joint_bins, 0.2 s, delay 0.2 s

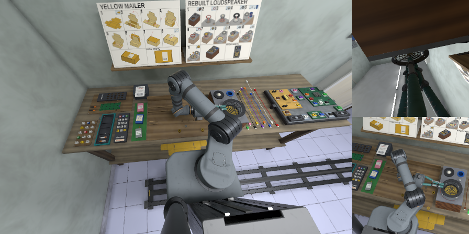R joints 23 -58 72 116 -84 103 -56, 423 -191 996, -5 -100 1, 86 -5 -51, 7. Torso joints 794. Base. Camera 8 161 1613, 52 -5 -85, -10 -100 0

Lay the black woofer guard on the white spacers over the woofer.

127 128 132 125 129 127 130 0 128 128 128 128
